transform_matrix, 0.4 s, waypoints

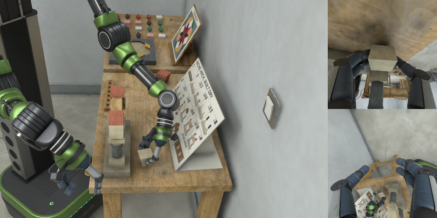R 692 -351 1016, 22 3 -97, -90 -39 -22, 61, tips 0 -39 145, 12 38 146, -12 38 146. L 631 16 806, -27 -36 -89, 79 -61 1, 45, tips 0 31 145, 12 -31 146, -12 -31 146. Base. Camera 1170 -734 1772, -42 66 -62, 81 58 7
right matrix: 0.385 -0.896 0.221 0.692 -0.921 -0.388 0.034 -0.351 0.055 -0.217 -0.975 1.016; gripper: 0.061; thumb: 0.000 -0.039 0.145; index: 0.012 0.038 0.146; middle: -0.012 0.038 0.146
left matrix: 0.546 0.792 -0.274 0.631 0.703 -0.611 -0.364 0.016 -0.455 0.006 -0.890 0.806; gripper: 0.045; thumb: 0.000 0.031 0.145; index: 0.012 -0.031 0.146; middle: -0.012 -0.031 0.146
base: 0.000 0.000 0.000

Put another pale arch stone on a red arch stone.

right matrix: 0.385 -0.896 0.221 0.692 -0.921 -0.388 0.034 -0.351 0.055 -0.217 -0.975 1.017; thumb: 0.000 -0.040 0.145; index: 0.012 0.039 0.146; middle: -0.012 0.039 0.146
left matrix: 0.867 0.487 -0.107 0.668 0.477 -0.873 -0.102 0.048 -0.143 0.037 -0.989 0.894; gripper: 0.030; thumb: 0.000 0.016 0.141; index: 0.012 -0.019 0.144; middle: -0.012 -0.019 0.144
